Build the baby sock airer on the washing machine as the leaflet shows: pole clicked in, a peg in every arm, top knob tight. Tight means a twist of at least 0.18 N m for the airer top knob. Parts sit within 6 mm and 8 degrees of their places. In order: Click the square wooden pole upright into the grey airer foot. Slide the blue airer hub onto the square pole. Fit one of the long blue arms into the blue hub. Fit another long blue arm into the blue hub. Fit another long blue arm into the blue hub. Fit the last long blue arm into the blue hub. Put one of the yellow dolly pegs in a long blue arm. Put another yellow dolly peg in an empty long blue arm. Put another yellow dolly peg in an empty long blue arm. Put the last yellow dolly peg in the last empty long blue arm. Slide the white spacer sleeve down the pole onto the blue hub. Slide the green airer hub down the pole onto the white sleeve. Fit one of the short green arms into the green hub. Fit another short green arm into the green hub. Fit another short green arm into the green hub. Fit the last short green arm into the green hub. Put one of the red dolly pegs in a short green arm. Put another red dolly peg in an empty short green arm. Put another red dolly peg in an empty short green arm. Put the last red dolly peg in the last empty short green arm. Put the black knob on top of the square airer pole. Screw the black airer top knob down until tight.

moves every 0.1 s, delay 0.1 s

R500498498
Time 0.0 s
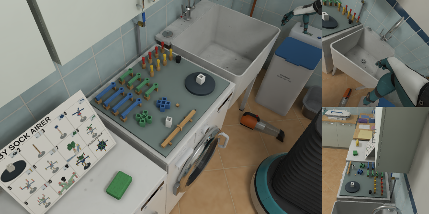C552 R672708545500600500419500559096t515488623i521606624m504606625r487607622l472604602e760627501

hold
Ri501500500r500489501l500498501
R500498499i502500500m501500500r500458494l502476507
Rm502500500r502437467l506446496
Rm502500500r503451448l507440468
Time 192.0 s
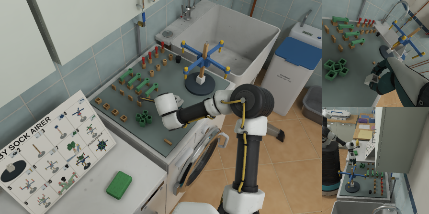C552 R509736427500600500529500596020t515528625i524562626m506564625r490541557l479540552e564645368

B498487511
R502499500 B497478518
B497470524
B496463529
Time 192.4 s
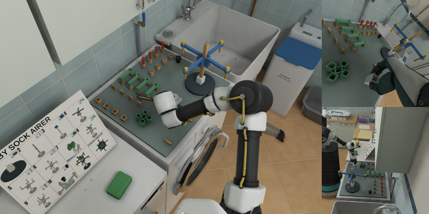C552 R507735430500600500526500597020t515528625i524562626m506564625r490543556l478541551e565645373

B495458534
B495456536
B495454537
B495454538
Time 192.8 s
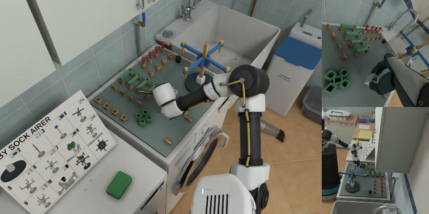C552 R503736440500600500515500599020t515528625i524562626m506564625r490543556l478541551e566645387

B496457536
B496461531
B496467526
B497475521
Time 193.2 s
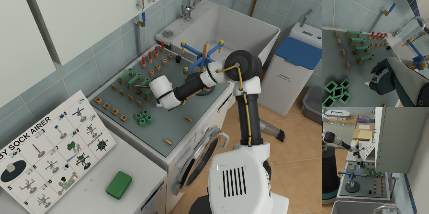C552 R497736449500600500505500600020t515528625i524562626m506564625r490543556l478541551e565645403

B498484514
B499493505
hold
hold
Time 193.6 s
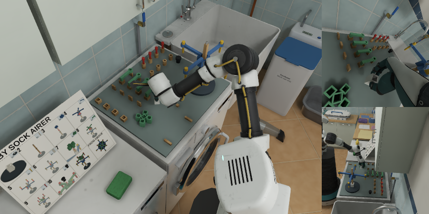C552 R495736451500600500502500600020t515528625i524562626m506564625r490543556l478541551e564644410

hold
hold
R506491506500503500500
R511481511501505500500
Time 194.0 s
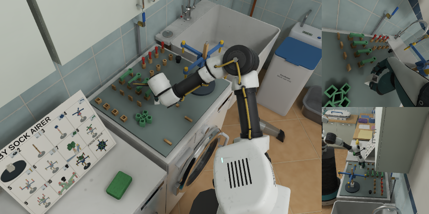C552 R495735451500600500502500600020t515528625i524562626m506564625r490543556l478541551e565645410

R516470517501508500500
R521464521501511500500
R524460525502512500500
R525459525502512500500
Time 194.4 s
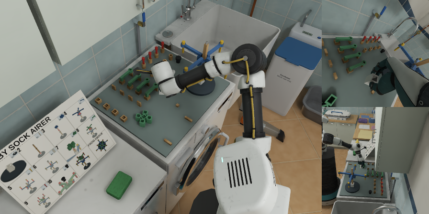C552 R502724459500600501515499599020t515528625i524562626m506564625r490543556l478541551e571644410

R526459525501512500500
R527459524501512500500
R528458524501512500500
R529459522501512500500
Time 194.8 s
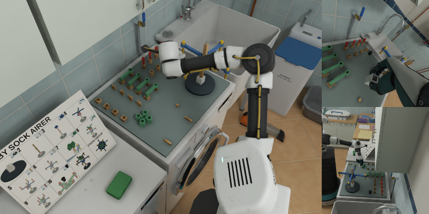C552 R513708470499600503531498595020t515528625i524562626m506564625r490543556l478541551e579644410

R531460521501513500500
R533461519501512500500
R535461519501512500500
R536463518501512500500
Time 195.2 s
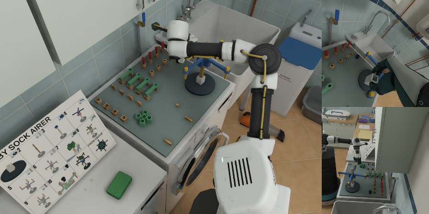C552 R525693479499600503546497589020t515528625i524562626m506564625r490543556l478541551e583644409

R537464517501513500500
R538467516500513500500
R540471516500513500500
R538478515500512499500
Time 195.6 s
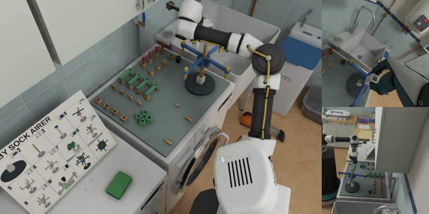C552 R540679487499600503562498579020t515528625i524562626m506564625r490543556l478541551e585644409

R531489512500511499500
R521497508500508499500
R511500503500505499500
R504499500
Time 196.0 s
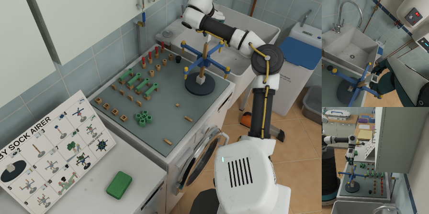C552 R551676492500600503572498570020t515528625i524562626m506564625r490543556l478541551e585645410

hold
hold
hold
R500501497500499500500
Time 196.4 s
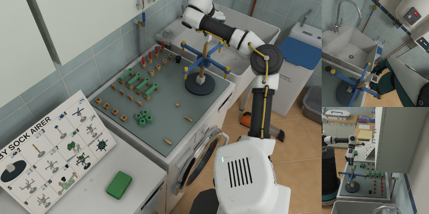C552 R552676492501600503572497569020t515528625i524562626m506564625r490543556l478541551e585646410

R499504496
R500506497500499501500
R500507498
R501507498
